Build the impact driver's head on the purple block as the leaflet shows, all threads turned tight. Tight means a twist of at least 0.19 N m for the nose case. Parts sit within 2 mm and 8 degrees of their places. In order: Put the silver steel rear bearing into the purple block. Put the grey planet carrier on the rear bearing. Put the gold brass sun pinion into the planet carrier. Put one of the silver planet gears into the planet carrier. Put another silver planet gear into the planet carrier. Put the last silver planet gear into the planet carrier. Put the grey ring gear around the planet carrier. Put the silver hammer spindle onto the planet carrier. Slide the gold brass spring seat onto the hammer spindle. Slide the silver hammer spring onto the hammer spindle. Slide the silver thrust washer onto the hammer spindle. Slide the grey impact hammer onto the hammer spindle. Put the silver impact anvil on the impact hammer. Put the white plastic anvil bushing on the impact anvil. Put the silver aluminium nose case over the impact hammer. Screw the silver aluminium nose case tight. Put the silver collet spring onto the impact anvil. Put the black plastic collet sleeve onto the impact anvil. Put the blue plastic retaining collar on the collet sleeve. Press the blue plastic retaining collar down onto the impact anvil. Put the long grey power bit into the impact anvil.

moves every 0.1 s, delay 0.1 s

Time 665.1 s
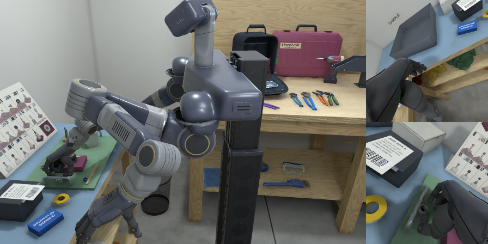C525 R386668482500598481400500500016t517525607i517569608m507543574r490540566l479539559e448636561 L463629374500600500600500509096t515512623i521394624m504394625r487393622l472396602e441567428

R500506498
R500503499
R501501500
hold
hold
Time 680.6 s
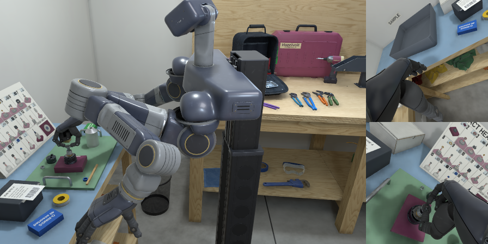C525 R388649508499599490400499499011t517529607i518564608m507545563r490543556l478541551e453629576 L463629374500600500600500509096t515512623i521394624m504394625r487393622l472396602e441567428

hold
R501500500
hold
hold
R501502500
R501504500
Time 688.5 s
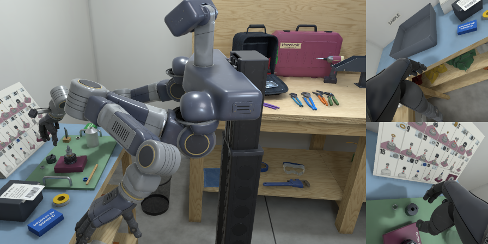C525 R366647516499600499423500564047t515516624i523577626m506578625r490541566l479540559e436617558 L463629374500600500600500509096t515512623i521394624m504394625r487393622l472396602e441567428

R496524502500505500500t500499500i501501500m500499500r500499500e501506495
R499518501t500499500
R501509501
Rm500501500
R501499500r500501500
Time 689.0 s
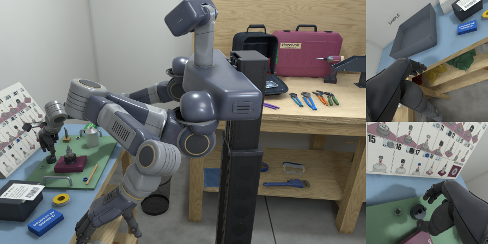C525 R363659517500600500429500571045t515517624i524577625m506577625r490540566l479540559e436620555 L463629374500600500600500509096t515512623i521394624m504394625r487393622l472396602e441567428

hold
R501500500
R501504501
R501509502501500500500
R501511502
R501512501
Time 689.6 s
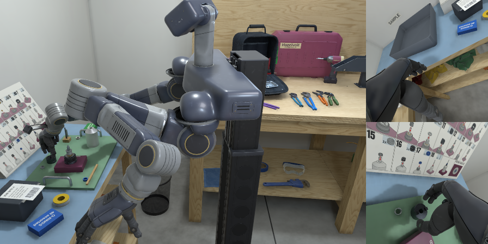C525 R363662517500600500429500571046t515516624i524577625m506577625r490540566l479540559e437621555 L463629374500600500600500509096t515512623i521394624m504394625r487393622l472396602e441567428

R501511501
R501509500
R501506500
R501504500
hold
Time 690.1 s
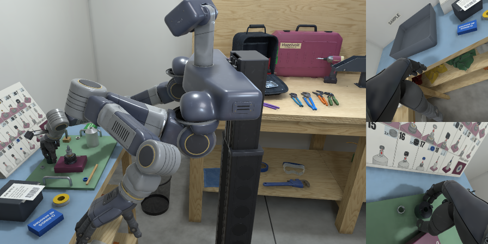C525 R363667517500600501429500570046t515516624i524577625m506577625r490540566l479540559e438624554 L463629374500600500600500509096t515512623i521394624m504394625r487393622l472396602e441567428

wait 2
Rt500505500i500495500m500495500
hold
Ri500495500
Rt500503500i500495500m500495500
Rt500503500i500495500
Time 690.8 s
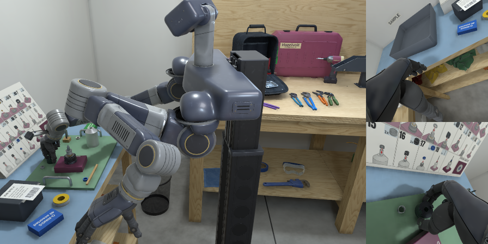C525 R363667517500600501429500570037t515521624i524572625m506573625r490540566l479540559e438624554 L463629374500600500600500509096t515512623i521394624m504394625r487393622l472396602e441567428

Rt500503500i500495500m500496500
Rt500501500i499499500m500499500
Rt500507499i499497499m500498499r500500499l500500499
Rt501513497i499495498m500496498r500500497l500500497
Rt501515497i499494498m500494498
Ri499492499m500493498r500500497
Ri499492499r500500497l501501498
R502497500l501501498
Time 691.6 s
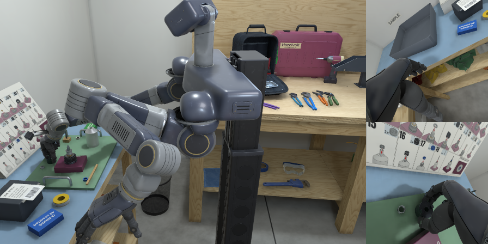C525 R363667517500600501429500570032t515523624i524570625m507570625r490540563l478540556e438624554 L463629374500600500600500509096t515512623i521394624m504394625r487393622l472396602e441567428

R502494500t501514497r500500497l501501498
R501488501500499500500r500500497l500500498
R502482500500498500500
R504475499500494500500r500501497l500500498e498489507
R507470498500489500500e500488513
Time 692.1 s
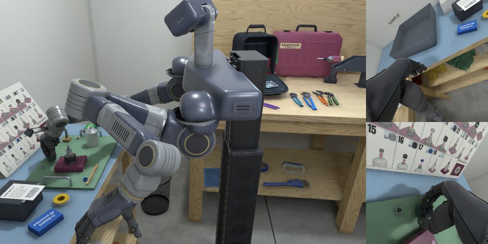C525 R364663517500600501428500569032t515523624i524569626m507569625r490540559l479541553e437623555 L462629374500600500600500509096t515512623i521394624m504394625r487393622l472396602e441567428

R510470497500483500500e503491517
R513472495500478500500r500501499l500501499e506493520
R515475494500475500500e508495521
R515478494500473500500e510496521
R515481494499472500500r499501499e511498520
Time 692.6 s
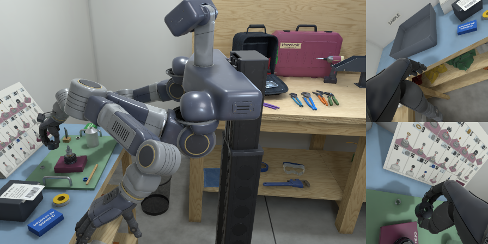C525 R369648515500600501409499541032t515523624i524569626m507569625r490542557l478541551e440618565 L463629374500600500600500509096t515512623i521394624m504394625r487393622l472396602e441567428

R515484494499472500500e511499518
R516486494500472500500e511500516
R516487494500472500500e511500515
R516489494500472500500e510501513
R516491494500473500500e509501510
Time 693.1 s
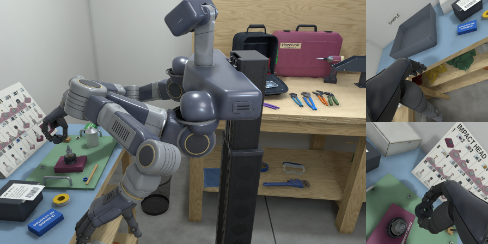C525 R377639512499600500401499487032t515523624i524569626m507569625r490542556l478542551e446617575 L463629374500600500600500509096t515512623i521394624m504394625r487393622l472396602e441567428

R515493494500473500500e508502508
R515495494500473500500e507502507
R515499494500474500500
R513503495500476500500
R510507497500483499500
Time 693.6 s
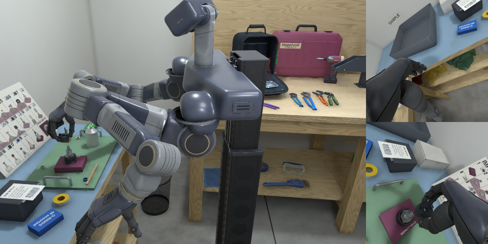C525 R385637508499600500420499440032t515523624i524569626m507569625r490542556l478542551e450619580 L463629374500600500600500509096t515512623i521394624m504394625r487393622l472396602e441567428

R505508499
R502506499500498500500
hold
hold
hold
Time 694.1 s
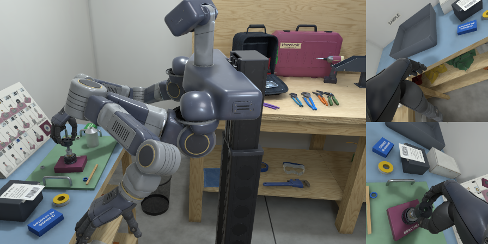C525 R388640507500600500431500428032t515523624i524569626m507569625r490542556l478542551e452621580 L463629374500600500600500509096t515512623i521394624m504394625r487393622l472396602e441567428

R501500501
R500501501
R500501501499500501500
R500501501
R501503501
R501504500
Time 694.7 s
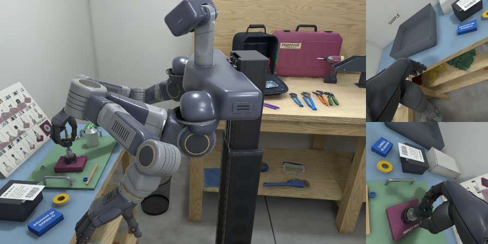C525 R387641508499600499431499428032t515523624i524569626m507569625r490542556l478542551e452622580 L463629374500600500600500509096t515512623i521394624m504394625r487393622l472396602e441567428

R501504499
R501503499
hold
R501501500
R501501500
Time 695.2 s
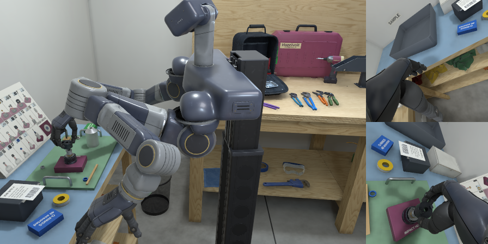C525 R387643508499600499431499428032t515523624i524569626m507569625r490542556l478542551e453624580 L463629374500600500600500509096t515512623i521394624m504394625r487393622l472396602e441567428

R501501500
R501501500
hold
R502500500
hold
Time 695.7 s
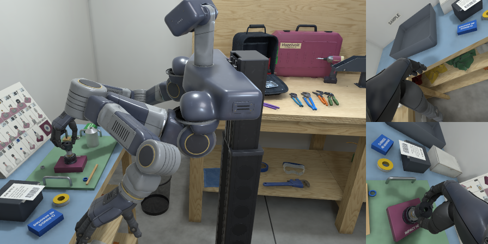C525 R387644508499600499431499428032t515523624i524569626m507569625r490542556l478542551e453624580 L463629374500600500600500509096t515512623i521394624m504394625r487393622l472396602e441567428

hold
hold
R501501500
R501504500
R501507500
R501508500
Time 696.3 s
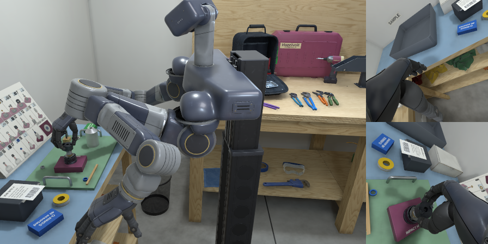C525 R387646508499600499431499428032t515523624i524569626m507569625r490542556l478542551e454625580 L463629374500600500600500509096t515512623i521394624m504394625r487393622l472396602e441567428

R501506500
R501503500
hold
hold
R500500500t501511498i499495499m499496499
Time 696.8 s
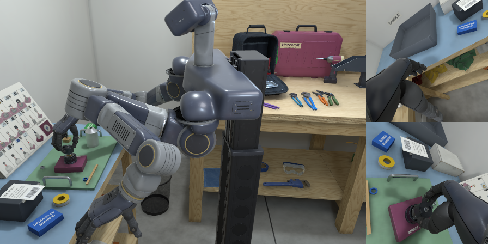C525 R387649508499600499431499428032t515523624i524569626m507569625r490542556l478542551e455627579 L463629374500600500600500509096t515512623i521394624m504394625r487393622l472396602e441567428

Rt500504500i500498500m500498500e499497501
Rt500499500i500501500m500501500
Rt500498500i500502500m501502500
Rt500497500i500504500m500504500
Rt500496500i500505500m500505500
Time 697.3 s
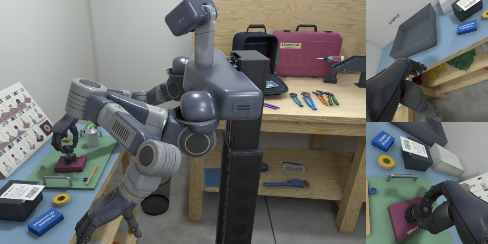C525 R387649508499600499431499428036t515520624i524571626m507571625r490542556l478542551e455626580 L463629374500600500600500509096t515512623i521394624m504394625r487393622l472396602e441567428

Ri500505500m500505500r500500503l501498502
R502499500t500498500r500499504l501497503
Rr500498507l501498506
Ri499500500r500500504l500500504
R501499500r500500504l500500503
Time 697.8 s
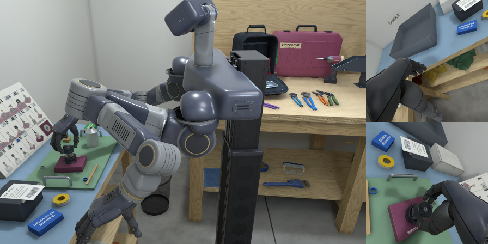C525 R387649508499600499431499428045t515517624i524576626m507576625r490541561l479539556e455626580 L463629374500600500600500509096t515512623i521394624m504394625r487393622l472396602e441567428

R501495500r500500502l500500502
R501489500t500501500r500500502
R501481500r500500502l501500502
R500476503
R495479516500502500500r500499501
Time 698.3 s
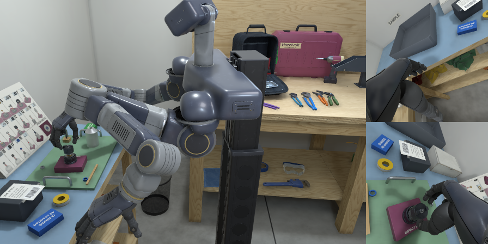C525 R387643508499600499431499428044t515517624i523576626m507576625r490541565l479539559e454624580 L463629374500600500600500509096t515512623i521394624m504394625r487393622l472396602e441567428

R489485531500504500500r500499501
R485491541500506500500e507491512
R483494546500506500500
R483498547500506500500
R482500547500506500500
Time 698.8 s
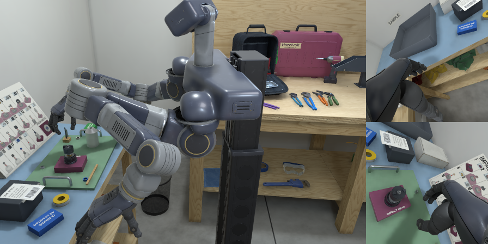C525 R379637528499600499425499434044t515517624i523576626m507576625r490540566l479539559e456619585 L463629375500600500600500509096t515512623i521394624m504394625r487393622l472396602e441567428

R482502547501506500500e504494506
R483505546501506500500e502493505
R483508546500506500500e501496503
R483510545500506500500e499497501
R484514542501505500500e498496500
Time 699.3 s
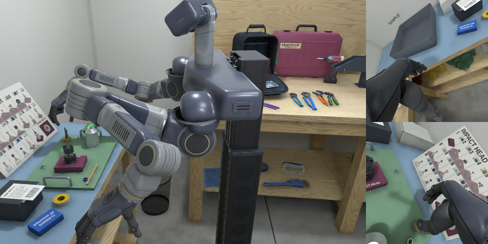C525 R368640554500600499418499443044t515517624i523576626m507576625r490540566l479539559e458617588 L463629375500600500600500509096t515512623i521394624m504394625r487393622l472396602e441567428

R486517538501505500500
R489520530500504500500
R493521521500503500500
R496519512
R499515505
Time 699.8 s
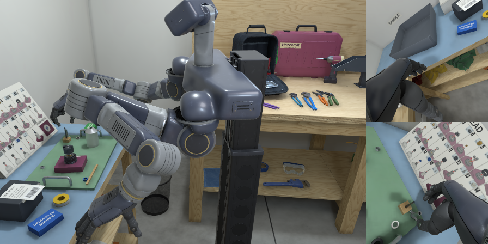C525 R361651571501600499414500450044t515517624i523576626m507576625r490540566l479539559e457617587 L463629375500600500600500509096t515512623i521394624m504394625r487393622l472396602e441567428

R501508501
hold
hold
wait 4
R501498499
hold
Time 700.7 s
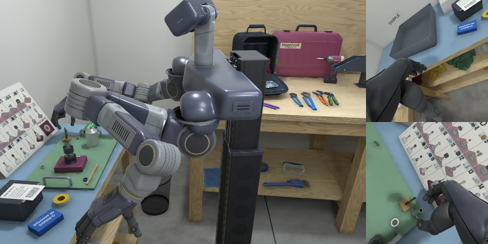C525 R361654572500600500414500450044t515517624i523576626m507576625r490540566l479539559e457619586 L463629375500600500600500509096t515512623i521394624m504394625r487393622l472396602e441567428

hold
hold
R501501499t500509500i500491500m500492500
R500504500t500502500i500498500m500499500
R500505500t500507499i500496499m500497499r500500499l500500499
R500506500501500501500t500504500i500494500m500495500r501500500l500500501
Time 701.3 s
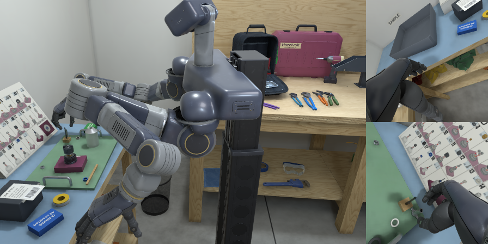C525 R361655572500600500414500450035t515522625i523572626m507573625r490540566l479539559e457619586 L463629375500600500600500509096t515512623i521394624m504394625r487393622l472396602e441567428

R500508499i500495500m500496500r501500500l500500501
R501511499t500503500i500495500m500496500r500500501
R501511500t500504500i500497500m500495500
R501508500t500504499i500497499m500498499r499500499l500500499
R501505499t500502500i500499500m500498500r499500500
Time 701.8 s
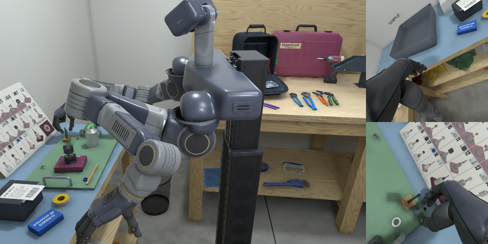C525 R360661572500600500414500450023t515528624i523565626m507566625r490540566l479539560e458622585 L463629375500600500600500509096t515512623i521394624m504394625r487393622l472396602e441567428

R501504499t500502500i500498500m500499500
Rt500507498i500496499m500496499r500500498l500500498
Rt500501500i500499500m499500500r501500500l501500500
Rt499498500i500502500m500500501
Ri500503501r500500501l500500501
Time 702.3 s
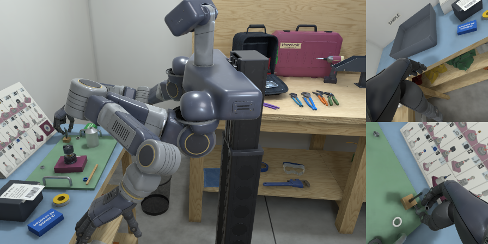C525 R360662572500600501414500450015t516533623i523562625m506564624r490540565l479539559e458623585 L463629375500600500600500509096t515512623i521394624m504394625r487393622l472396602e441567428

Rt500501501i500497501m500497501
Rt500503501i500496500m500495500
Rt500504501i500494500m500494500
Rt500505500i500493500m500494500
Rt500506500m500494500
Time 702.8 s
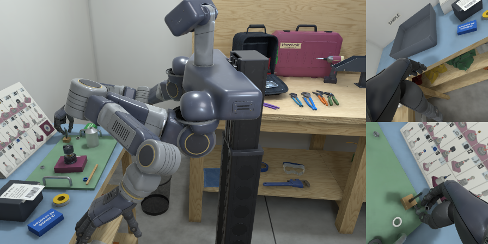C525 R360662572500600501414500450012t515533625i524559626m506560626r490540566l478539559e458623585 L463629375500600500600500509096t515512623i521394624m504394625r487393622l472396602e441567428

Rt500506500i500493500m500494500
Rt500501499i500497499m500494499
Rt500504498i499496498m500498498
Rt501510497i499495498m500497498r500500498l501500498
Rt501514496i499495498m499497498r500500497
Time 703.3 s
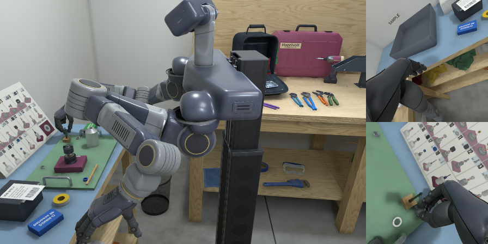C525 R360662572500600501414500450003t515535625i524554626m506554625r490540566l478539559e458623585 L463629375500600500600500509096t515512623i521394624m504394625r487393622l472396602e441567428

Rt501511497m499497499l501501497
Rt501509497m500496498r500500497
Ri498494498m500495498r500500497l501500498
Rl500500498
Rr500500497l500500498
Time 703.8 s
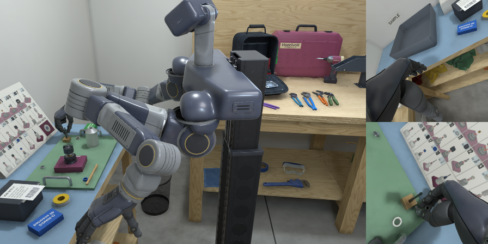C525 R360662572500600501414500450001t515538624i524554626m506554625r490540561l479540556e458623585 L463629375500600500600500509096t515512623i521394624m504394625r487393622l472396602e441567428

hold
Rm500496498r500501497l500501498
R502498499
R502496499
R501492500r500501498l500501498
R501487500
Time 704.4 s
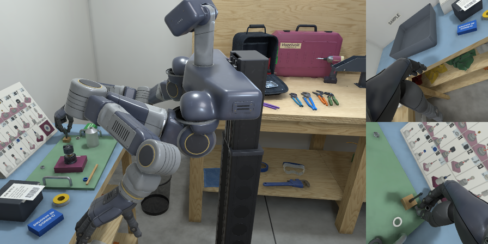C525 R360662572500600500414500450001t515538624i524553626m506554625r490541558l478541553e458623585 L463629375500600500600500509096t515512623i521394624m504394625r487393622l472396602e441567428

R501480499
R501473499r499502499e497485505
R502465497
R504460493
R509460481
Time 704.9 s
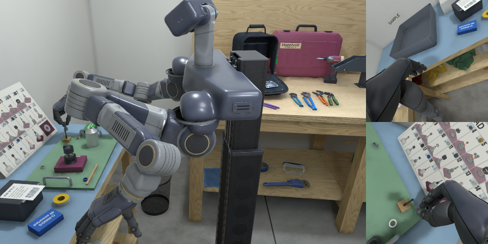C525 R360650572499600501414500450001t515538624i524553626m506554625r490543556l478542551e457617587 L463629375500600500600500509096t515512623i521394624m504394625r487393622l472396602e441567428

R514465469
R518473460500499500500t502510497e502495503
R519480456t502511496i498493497m500495497e501497502
R520485454t502512496e498499499
R520489453499499499500e497501497
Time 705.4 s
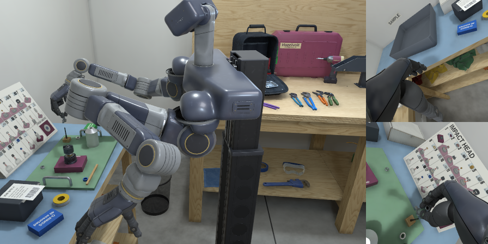C525 R368633554499600501414500449001t515538624i524553626m506554625r490543556l478542551e457613589 L463629375500600500600500509096t515512623i521394624m504394625r487393622l472396602e441567428

R520492452t501512496e494500495
R520495452500498500500
R521497452
R521499453
R519501457500499499500e489500490
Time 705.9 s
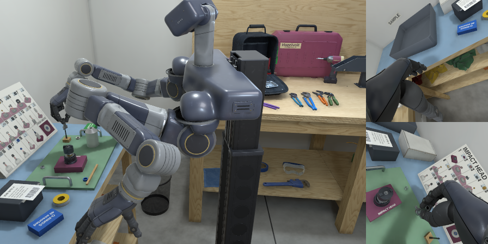C525 R379629528499600501415500447000t515538624i524553626m507554625r490543556l478542551e454614586 L463629374500600500600500509096t515512623i521394624m504394625r487393622l472396602e441567428

R517504461e489499490
R514507469500499500500e492502491
R510509477e495505493
R506509488
R503508496
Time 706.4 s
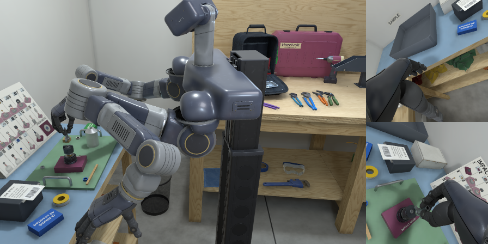C525 R388632509500600501416500446000t515538624i524553625m507554625r490543556l478542551e450615581 L463629374500600500600500509096t515512623i521394624m504394625r487393622l472396602e441567428

R501505500
hold
hold
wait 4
R501500501
hold
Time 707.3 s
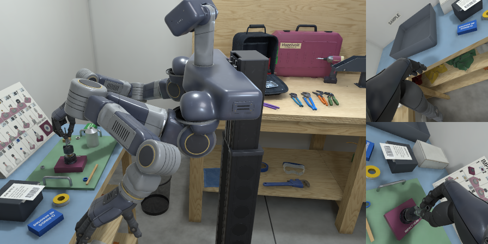C525 R388635508500600501416500446000t515538624i524553625m507554625r490543556l478542551e450616581 L463629374500600500600500509096t515512623i521394624m504394625r487393622l472396602e441567428

hold
hold
R502500499499501501500
R502502499498502502500
R502503500498502503500
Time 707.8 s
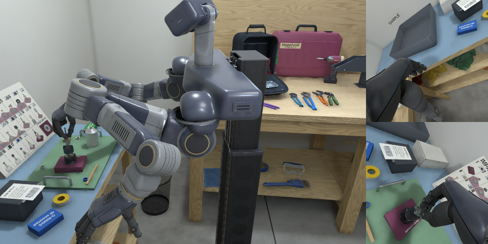C525 R388635508499600500415499447000t515538624i524553625m507554625r490543556l478542551e450617581 L463629374500600500600500509096t515512623i521394624m504394625r487393622l472396602e441567428

R502502500498502503500
R501502500
R501502500
R501502500
R501501499
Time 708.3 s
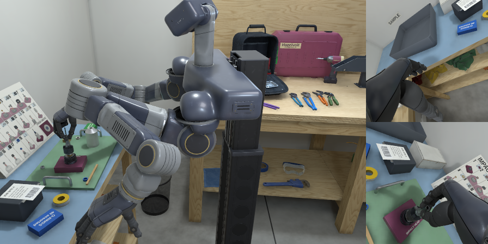C525 R388637508496600497414495449000t515538624i524553625m507554625r490543556l478542551e453620582 L463629374500600500600500509096t515512623i521394624m504394625r487393622l472396602e441567428

R501501500500501500500
R502501500
R502501500500500500500
R501502500t502511497
R501502500t502509497i499495498m499496498
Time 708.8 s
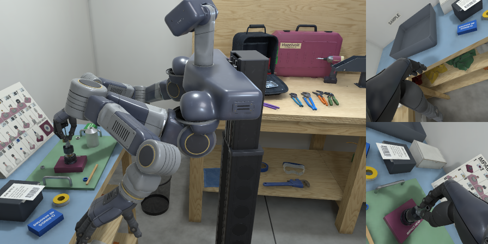C525 R388638508496600497414495449001t515538624i524553626m507554625r490543556l478542551e453620582 L463629374500600500600500509096t515512623i521394624m504394625r487393622l472396602e441567428

R501501500
hold
Ri498494498
hold
hold
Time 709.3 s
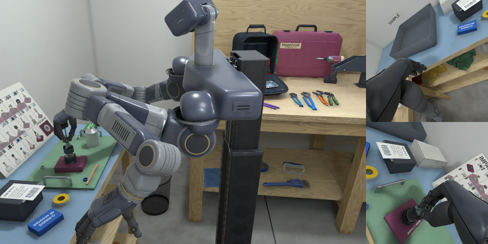C525 R388639508496600497414495449000t515539624i524554626m506554625r490543556l478542551e453621582 L463629374500600500600500509096t515512623i521394624m504394625r487393622l472396602e441567428

R501499500500495500500t501509497i498493497
R501500500500491500500
hold
Rt501510497m500495498
hold
